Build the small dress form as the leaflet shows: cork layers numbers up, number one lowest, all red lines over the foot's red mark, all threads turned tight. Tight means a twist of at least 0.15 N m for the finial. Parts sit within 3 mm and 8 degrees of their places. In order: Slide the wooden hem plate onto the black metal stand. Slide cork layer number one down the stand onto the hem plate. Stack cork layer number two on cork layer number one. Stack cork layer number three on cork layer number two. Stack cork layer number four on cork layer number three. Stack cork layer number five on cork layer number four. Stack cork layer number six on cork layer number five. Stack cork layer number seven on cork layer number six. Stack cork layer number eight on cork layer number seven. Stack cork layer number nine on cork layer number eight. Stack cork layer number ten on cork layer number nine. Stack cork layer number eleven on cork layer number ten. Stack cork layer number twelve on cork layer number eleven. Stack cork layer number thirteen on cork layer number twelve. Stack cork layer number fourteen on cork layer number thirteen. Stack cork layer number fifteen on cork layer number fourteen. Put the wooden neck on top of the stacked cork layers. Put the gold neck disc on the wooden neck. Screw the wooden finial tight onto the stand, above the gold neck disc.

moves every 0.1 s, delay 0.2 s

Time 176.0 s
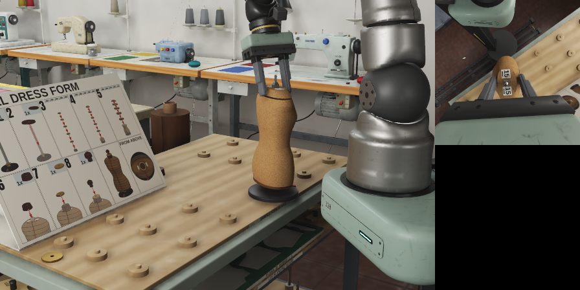C516 R531564565515594470409501459049e565458521

hold
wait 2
R498495504
R496490508
R494486513
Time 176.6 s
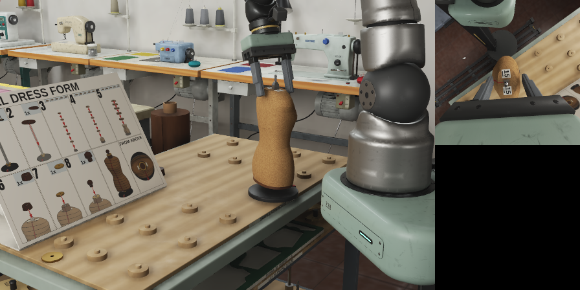C516 R531564565515594470409501459062e565458521

R492485517
R484487522501503501500
R474491527502506501500
R463498530504511501500
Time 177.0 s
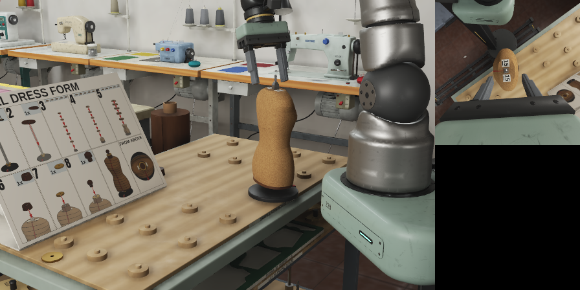C516 R528558572515594470409501459062e564459523

R454508530505515502497
R452519528506516502500
R454528525507516502497e480518527
R456535522507516502500
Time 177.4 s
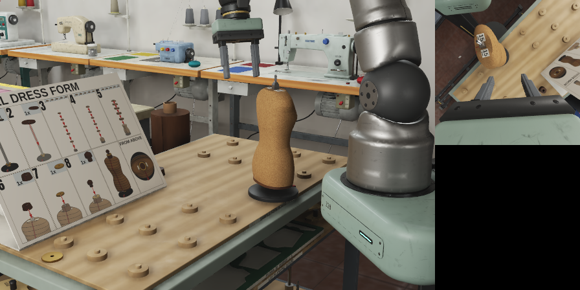C516 R511558584508596473403501476059e557464533

R459539520507515501500
R459542518507515501500
R460543516507515501500
R461543515507514500500
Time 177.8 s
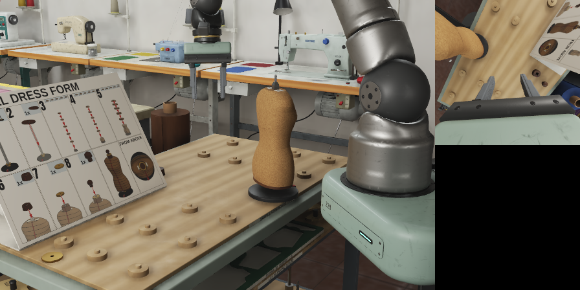C516 R492574593502598482400501500056e547473544

R460544514507514500497
R460543511507513499500
R462540509507512499500
R468534506507509499500
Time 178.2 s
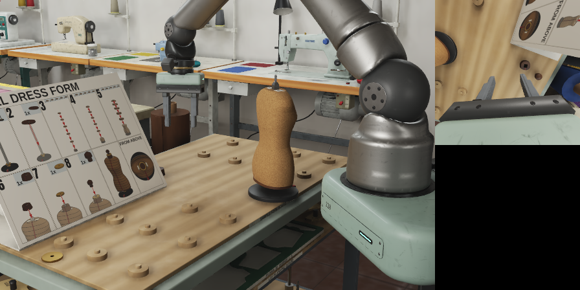C516 R474593600499600491402501521053e532485551

R476528504505507499500e479523502
R485520503503504500500
R492513502502502500500
R497506500
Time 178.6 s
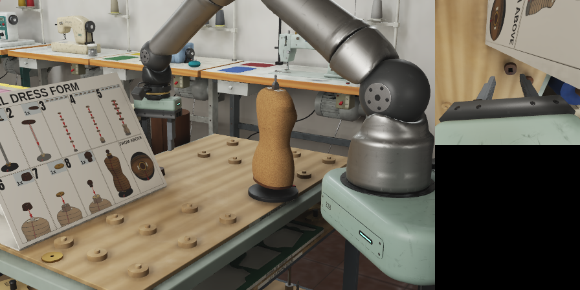C516 R461607602500600499406501534053e519498552

hold
hold
hold
hold
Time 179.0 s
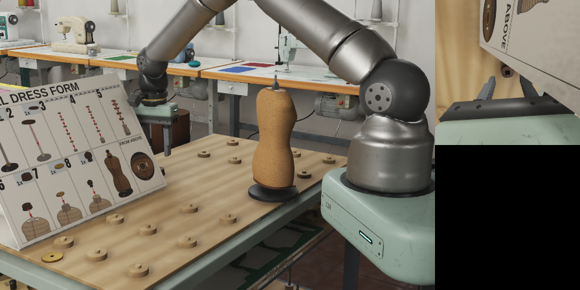C516 R460609602500600500406500535053e517500552

R500501500497500501500
R500503499494500503500
R500505499489500505500
R499506498485500506500
R499508499483500507500
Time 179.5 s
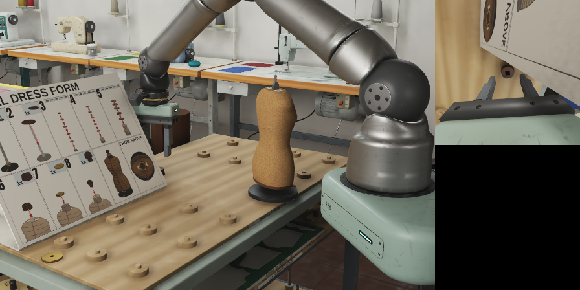C516 R460610602498600496406500535053e518501554

R499510498482500507500
R500512499484500506500
R500514499487500505500
R500514499491500504500
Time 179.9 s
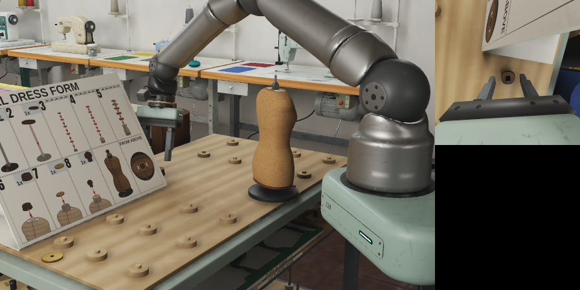C516 R460613601489595471406500535053e523511565

R499514499495500502500
R499511499
R500508499499500500500
R501504500
